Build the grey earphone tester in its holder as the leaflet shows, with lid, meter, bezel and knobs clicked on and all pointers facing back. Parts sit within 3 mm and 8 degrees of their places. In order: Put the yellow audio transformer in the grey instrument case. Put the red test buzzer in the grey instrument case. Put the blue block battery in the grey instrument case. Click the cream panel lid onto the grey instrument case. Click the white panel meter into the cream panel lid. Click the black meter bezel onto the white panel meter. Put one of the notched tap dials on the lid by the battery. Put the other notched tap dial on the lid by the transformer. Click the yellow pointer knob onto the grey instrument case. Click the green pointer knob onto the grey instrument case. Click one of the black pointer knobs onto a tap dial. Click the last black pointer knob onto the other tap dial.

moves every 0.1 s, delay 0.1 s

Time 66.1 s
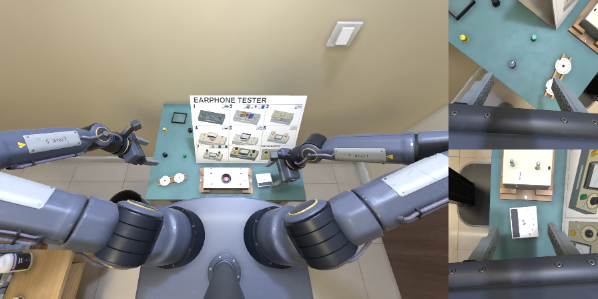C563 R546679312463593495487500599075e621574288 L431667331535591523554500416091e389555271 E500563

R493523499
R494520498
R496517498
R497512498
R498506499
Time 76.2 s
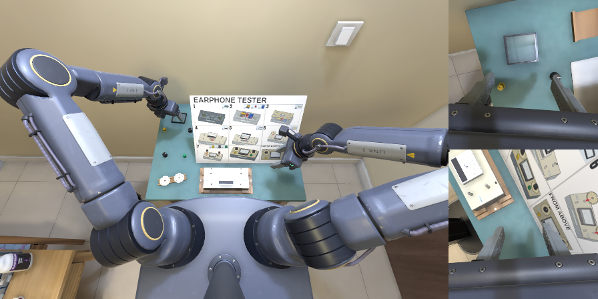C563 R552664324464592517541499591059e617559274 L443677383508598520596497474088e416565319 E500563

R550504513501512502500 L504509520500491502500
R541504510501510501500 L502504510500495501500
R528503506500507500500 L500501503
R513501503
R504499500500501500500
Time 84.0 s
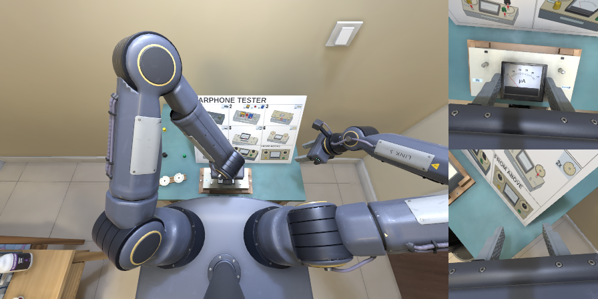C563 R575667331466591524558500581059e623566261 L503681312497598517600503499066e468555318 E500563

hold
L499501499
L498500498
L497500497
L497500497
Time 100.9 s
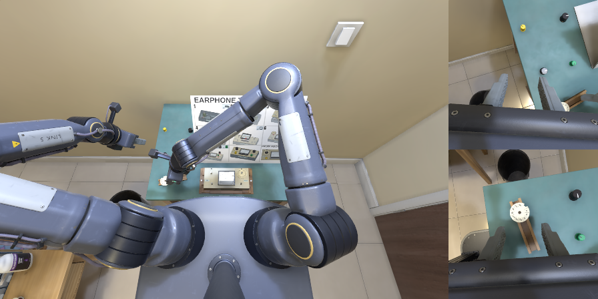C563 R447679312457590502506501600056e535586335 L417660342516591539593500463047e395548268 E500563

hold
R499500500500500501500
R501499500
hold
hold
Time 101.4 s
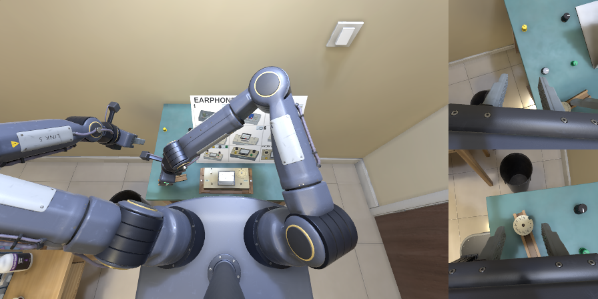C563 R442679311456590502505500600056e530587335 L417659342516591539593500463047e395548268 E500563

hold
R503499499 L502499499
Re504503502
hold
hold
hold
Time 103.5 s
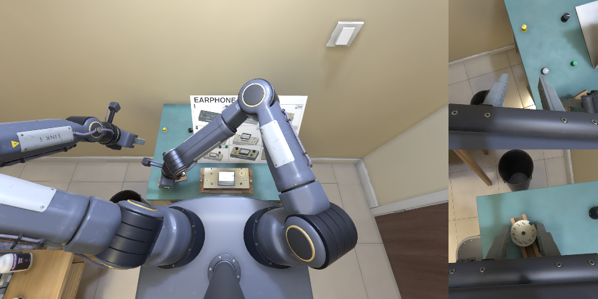C563 R438692311456590502505500600041e525597335 L417659342516591539593500463047e395548268 E500563

R501500500500500500490
R501499499500500500490
hold
hold
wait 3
R500487500
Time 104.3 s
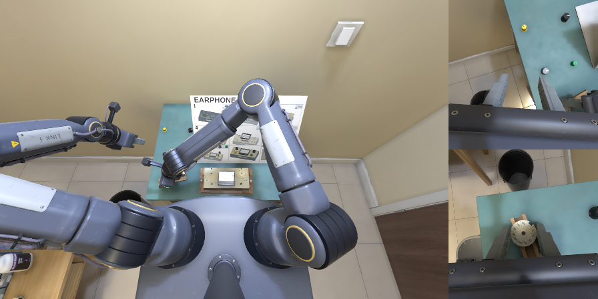C563 R438692311457590502505500600041e525597335 L417659342516591539593500463047e395548268 E500563

R502474500500501500500
R507462500500503500500
R515461500500507499500e517472498
R527472503500512499500e522475499
R536486504500516498500e523481500
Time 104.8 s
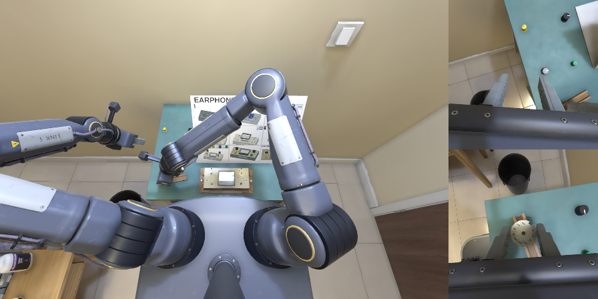C563 R441679312457590504510500600041e530587334 L417659342516591539593500463047e395548268 E500563

R540494505500518498500
R541496505500519498500
R541497504500519499500
R542498504500519500500
R543498505501519500500e527496501
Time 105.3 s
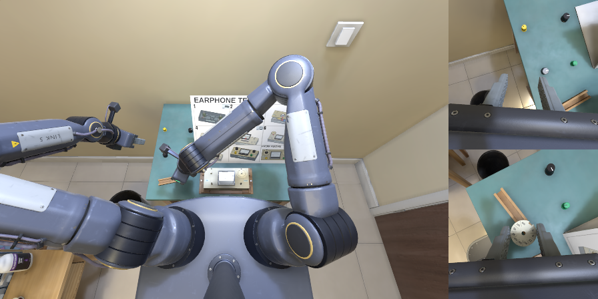C563 R460674314462591516540500592041e541579334 L417659342516591539593500463047e395548268 E500563

R541497505501518501500
R540498504501517501500
R539500504501516501500
R532504503501512501500
R523508501501507501500
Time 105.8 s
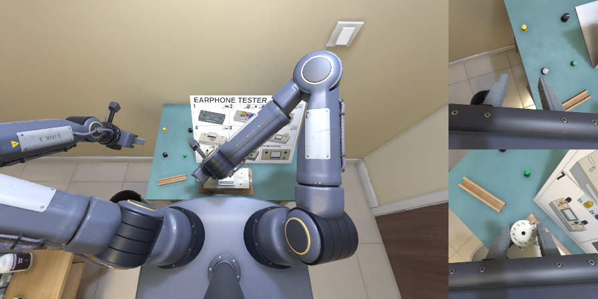C563 R481674317468590529566500575041e555577334 L417659342516591539593500463047e395548268 E500563

R512506500500503500500
R505503499
hold
hold
R501504499500502500500
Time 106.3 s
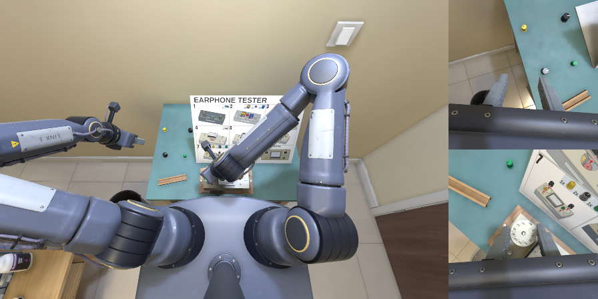C563 R487676318469590531571500570041e559579334 L417659342516591539593500463047e395548268 E500563

R501509498500505500500
R501508498
R501504498
R501501499
R501501499
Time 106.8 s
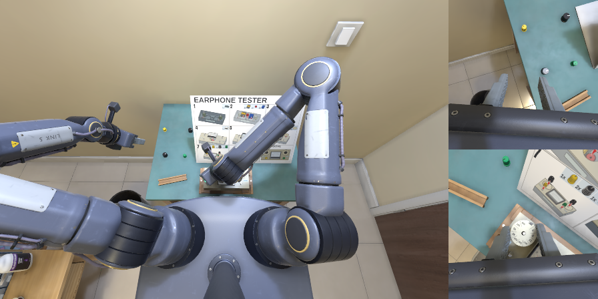C563 R487679317471590532574500567041e557582336 L417659342516591539593500463047e395548268 E500563

R501501500
hold
R501501499
R501501499
hold
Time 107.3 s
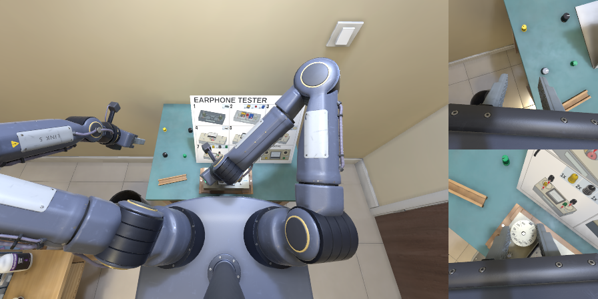C563 R487680317471590532574500567041e557583336 L417659342516591539593500463047e395548268 E500563

hold
hold
R501501499
R501503499
R501504499
R501503499
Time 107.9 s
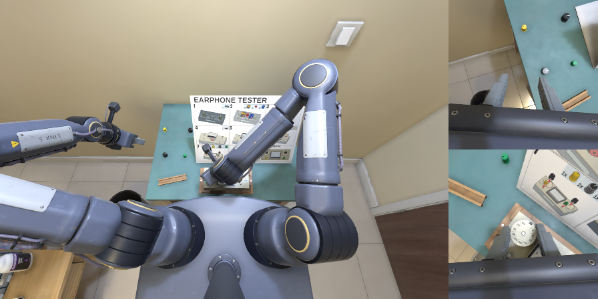C563 R487681317471590532574500567041e557584336 L417659342516591539593500463047e395548268 E500563

R501503499
R500504499
R500503499
R501502499
hold
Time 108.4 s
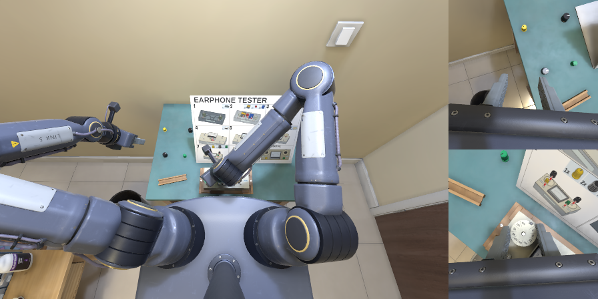C563 R487683317471590532574500567041e556586337 L417659342516591539593500463047e395548268 E500563

hold
hold
R501500499500500500510
R501500499500500500506
hold
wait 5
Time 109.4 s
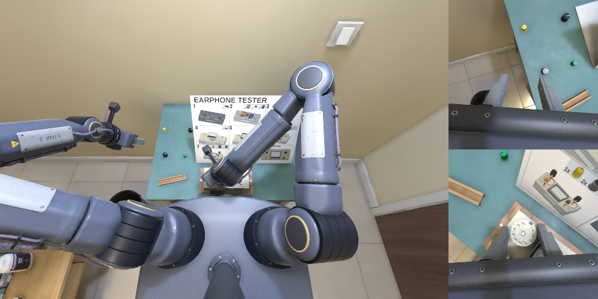C563 R487683317471590532574500567047e556586337 L417659342516591539593500463047e395548268 E500563

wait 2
R500487499 L503504506500505500500
R501475499 L505509513499510501500
R505469500e514472488 L507513520499514501500
R513473501500501500500 L508514523499516501500e482528524
R530482504500503500500 L508516524499518500500e481532524
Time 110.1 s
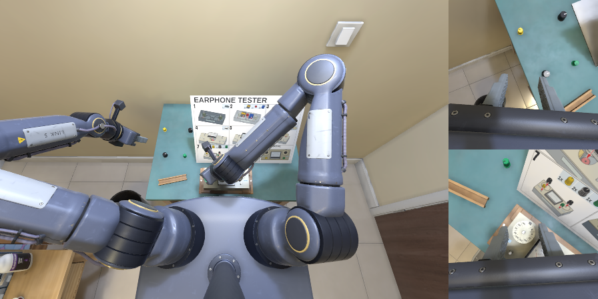C563 R488675317471590532574500567047e559578334 L419663347519591536588500452047e390554273 E500563

R547492507500505500500 L508516524499518500497e483534524
R558497509500506500500 L508516525500518500500
R558497509500506500500 L508515524501517500500
R558497508499506500500 L508516524501517499500
R558497508499505500500 L508516524501518499500
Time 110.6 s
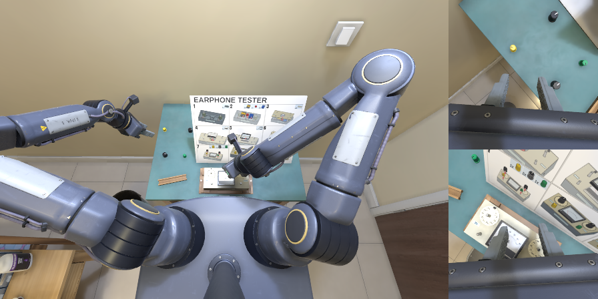C563 R510670321474590534580500561047e583569323 L422671360530592527568499427044e382572285 E500563

R558497508500505499500 L508515524501518499500
R558497509500506499500 L507515523502517499500
R558497509500506500500e523475446 L506513519502513498500
R557497509500506500500e514476449 L504509514502510499500
R559497509500506499500 L503504507
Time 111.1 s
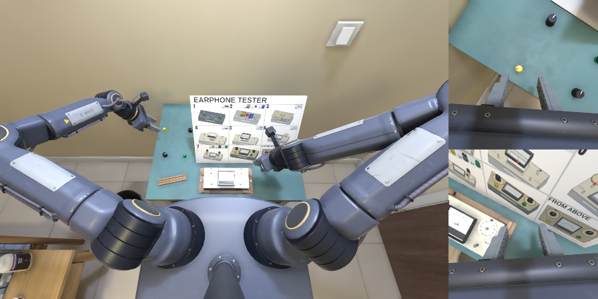C563 R540668326477591536585501552047e603555296 L426680372539590518543499410044e379590296 E500563

R557497508500505499500 L501501502500502500500
R556496508500505500500
R555497508500505500500
R543497507500505500500
R530498504
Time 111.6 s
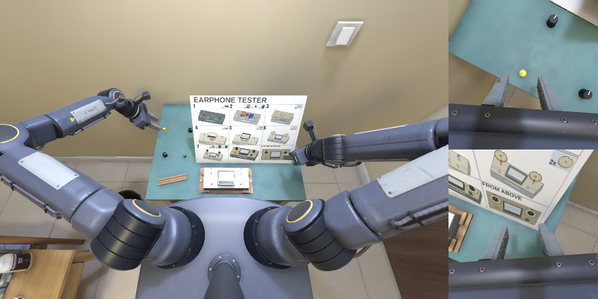C563 R569667331481591538590500544047e599544279 L426681374540590517539500408044e380593298 E500563

R517498502
hold
hold
hold
hold
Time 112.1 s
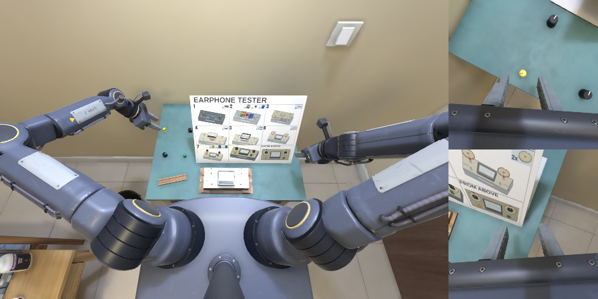C563 R577666332482591538591500542047e595541280 L426681374540590517539500408044e380593298 E500563

hold
R498501499
hold
R499501499501501500500
hold
R501500498500500500500
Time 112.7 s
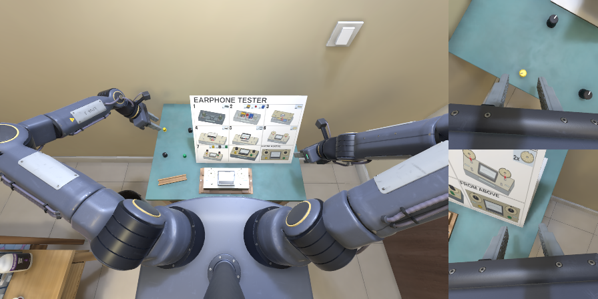C563 R577667332483591539591500541047e596542279 L426681374540590517539500408044e380593298 E500563

L501501499500500500492
L504510501
L507519502501500500490
L508522502
L506519502500499500500
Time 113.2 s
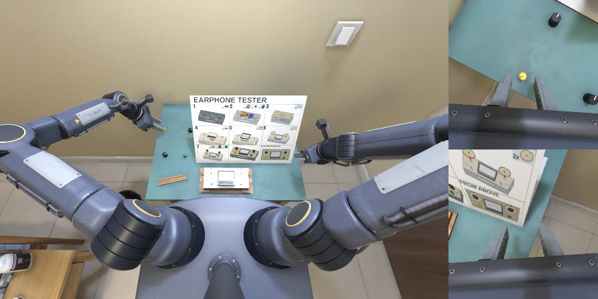C563 R577667332482591538591500541047e596542279 L428686375540590517539500408034e380596300 E500563

L505516502
L505514501
L503508500
hold
hold
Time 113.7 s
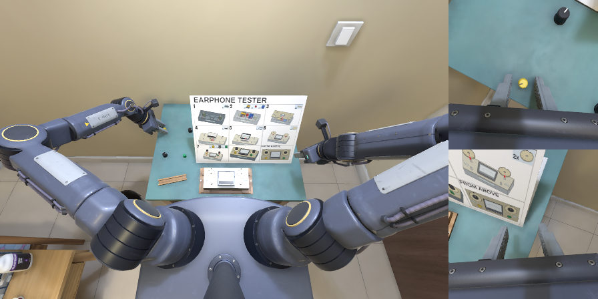C563 R577667332482591538591500542047e596542279 L430693376540590517540500408034e381601303 E500563

L500499499500500500466
hold
hold
hold
hold
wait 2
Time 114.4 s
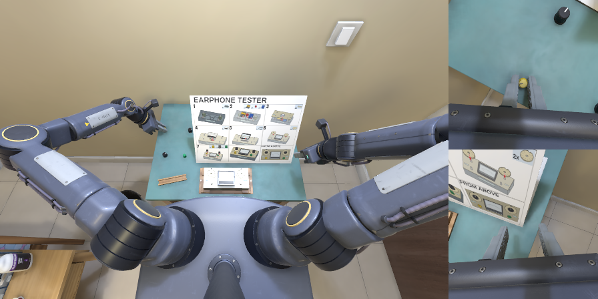C563 R577667332482591538591500542047e596542279 L430693376540590517540500408013e381601303 E500563

hold
L500486499
L501472498
L507461491500503501500
L516461481500505501500
L526471469500508501500
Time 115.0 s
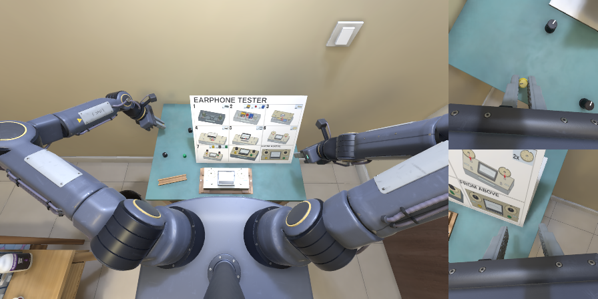C563 R577667332482591538591500542047e596542279 L432682374540590516537500407013e381595301 E500563

L533486460500511501500
L537495455499512500500
L539496454499513500500
L538497454499512500500
L538497454500512500500e510483504
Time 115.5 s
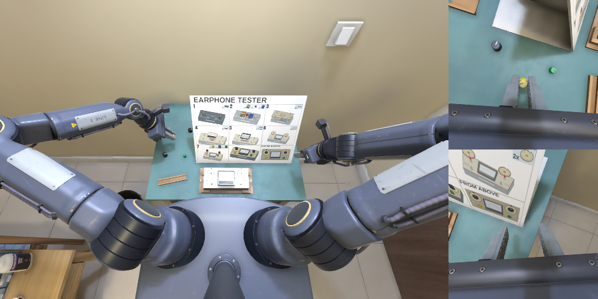C563 R577667332482591538591500542047e596542279 L449676354541591508519500402013e382583297 E500563

L537496454500512500500e511483506
L537496455500513500500
L537496455499512500500
L538496454499512499500
L538496453500512499500
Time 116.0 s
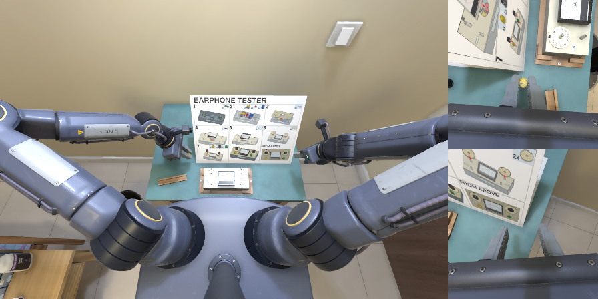C563 R577667332482591538591500542047e597542279 L468675330541591499498500400013e387576300 E500563

L537497454500513499500
L537497455500512499500
L534499459499511498500
L526504467499508498500
L518508477500505499500
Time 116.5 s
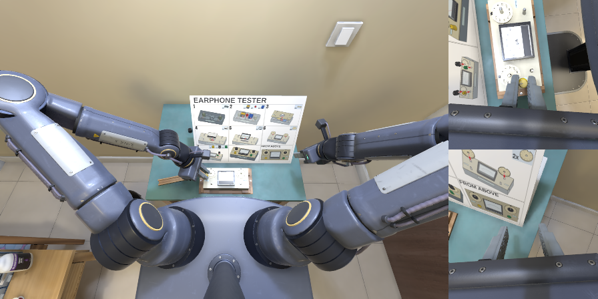C563 R577667332482591538591500542047e596542279 L486674309542590490477500403013e400571311 E500563

L509506488500503500500
L503502495500501500500
hold
hold
hold
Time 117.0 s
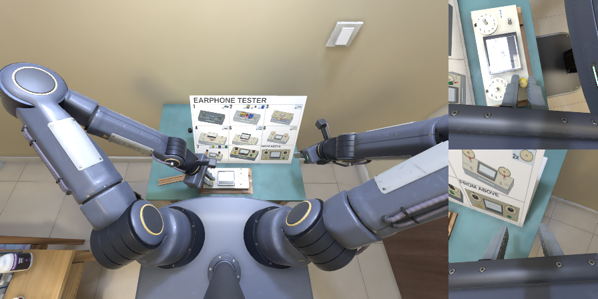C563 R577667332482591538591500542047e596542279 L490676304542590489474500403013e407571317 E500563

hold
L499500500
L498500500
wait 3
L501505501
L502510501500499500500
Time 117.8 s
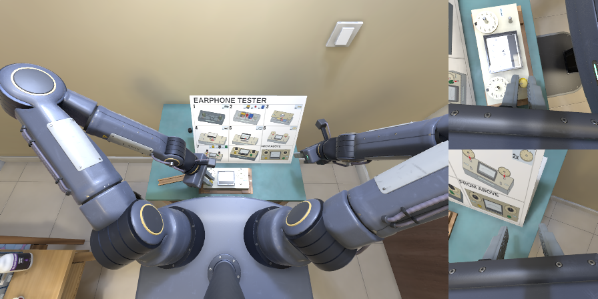C563 R577667332482591538591500542047e596542279 L489676305542590489474500403013e406571317 E500563

L501509501
hold
L500501499
L500501498
L500501499
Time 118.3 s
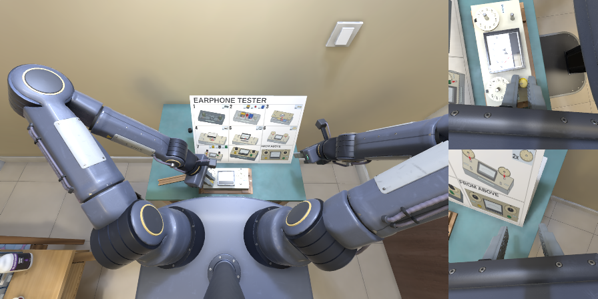C563 R577667332482591538591500542047e597542279 L490679305542590489475500403013e408574319 E500563

L500501499
L500501499
L500501499
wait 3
L500502499
L500504499
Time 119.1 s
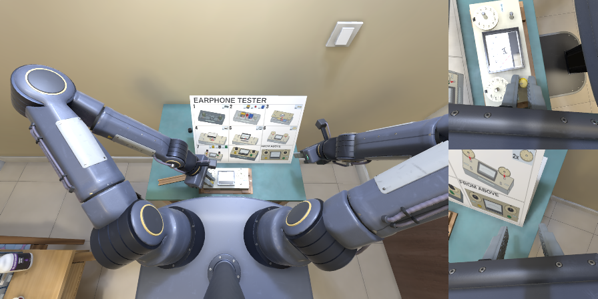C563 R577667332482591538591500542047e597542279 L490680305542590489475500403013e408574320 E500563

L500505499
L500504500
L500504499
L500504499
L500504499
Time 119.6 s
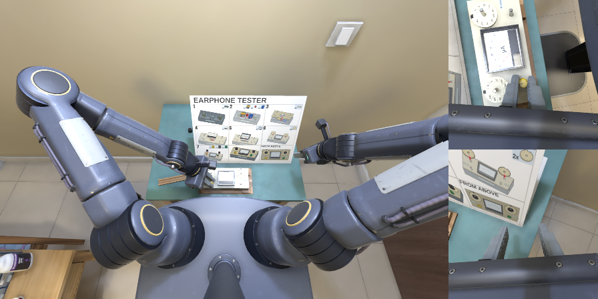C563 R577667332482591538591500542047e597542279 L490682305542590489475500403013e408576321 E500563

L500505499
L500507499
L500507499
L500507499
hold
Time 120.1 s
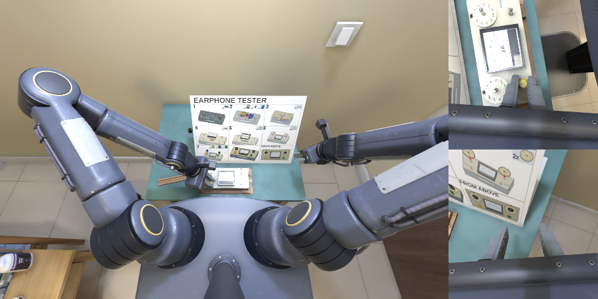C563 R577667332482591538591500542047e597542279 L490683305543590489475500403013e408577321 E500563

hold
hold
L500503500
L500501500
L500499500
L500498499
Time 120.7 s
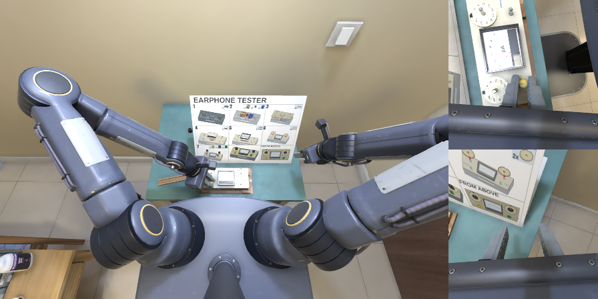C563 R577667332482591538591500542047e597542279 L490683305543590489475500403013e408577321 E500563

hold
hold
hold
L500500499
L500501499500500500510
L500501499500500500506
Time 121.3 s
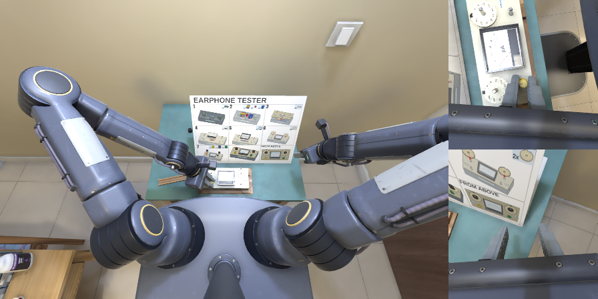C563 R577667332482591538591500542047e596542279 L490683305542590489475500403013e408577321 E500563

hold
hold
hold
hold
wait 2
L500487499e498489492
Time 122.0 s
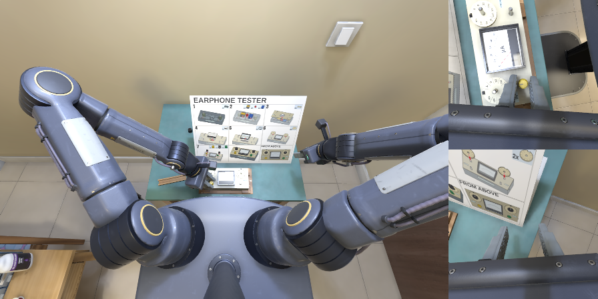C563 R577667332482591538591500542047e596542279 L490683305542590489475500403019e408577321 E500563

L499476500
L497470500500498501500
L494474500499495502503
L488484502498490504500
L482493504497485505506
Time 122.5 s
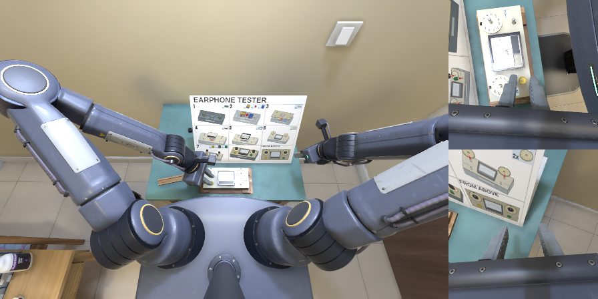C563 R577667332482591538591500541047e596542279 L489672306541591490478499402019e406567314 E500563

L478498504497481506500
L477499505497480506503
L478499505498481506500
L477499505498481506503
L478498504498481506500
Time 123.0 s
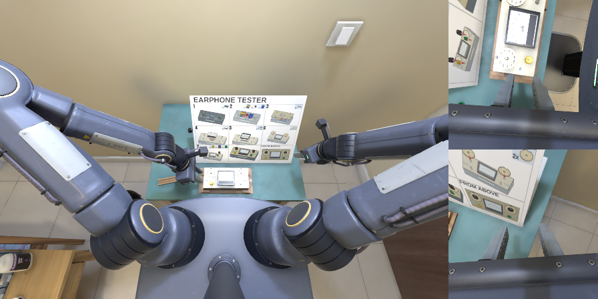C563 R577667332482591538591500542047e596542279 L478670308534594497510493401028e405558305 E500563

L477498505499480505503
L478498505499481505500
L477498505500481505503
L478498505500480504500
L479499506500480504500
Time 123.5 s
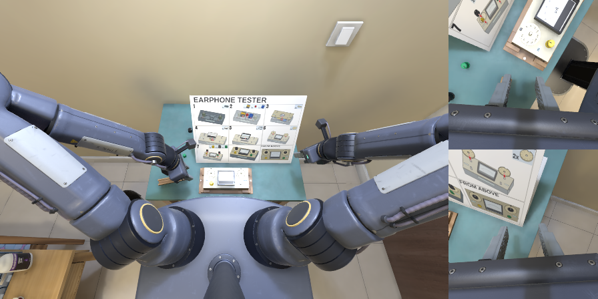C563 R577667332482591538591500542047e596542279 L467670311525597505543494410037e407550297 E500563

L481499507500480503500
L483500508501481503504
L485501508502480503500
L487502510502480503500
L489502511502480502500
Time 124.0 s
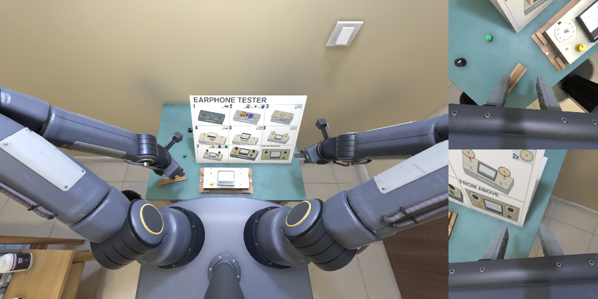C563 R577667332482591538591500542047e596542279 L457670315516598514572497431041e409546293 E500563

L491503512502480502500e496507507
L493504513503480502500
L495505515503480501503
L498506515504480501500
L500506516504480501500
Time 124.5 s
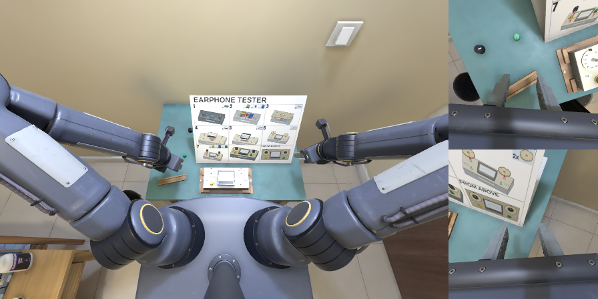C563 R577667332482591538591500542047e596542279 L453672322507597521592502461041e408549297 E500563

L501507517504480500500
L502508518505481500500
L504508518505481499500
L504508518506481499500
L504508519506480499500
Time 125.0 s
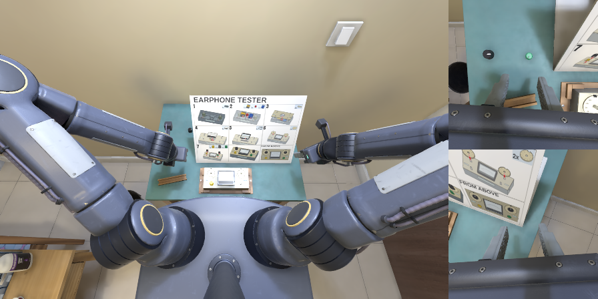C563 R577667332482591538591500542047e596542279 L454676331498596530600504495044e408558307 E500563

L505508518506481499500
L504507516506484498500
L503506513505486498500
L501503507503492499500
hold
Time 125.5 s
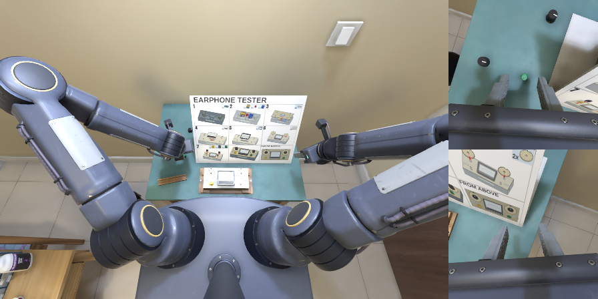C563 R577667332482591538591500542047e596542279 L456680340490592537597500526044e409568316 E500563

hold
hold
hold
L500511499500501500492e497514507
L500521500500503500490e496525512
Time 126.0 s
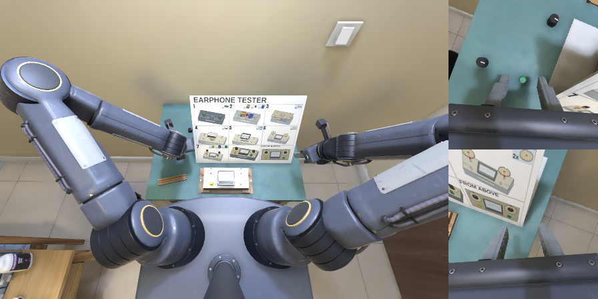C563 R577667332482591538591500542047e596542279 L456681341489592538596500528044e410569317 E500563

L500525500
L499521500
L500517499
L500514499
L500508499
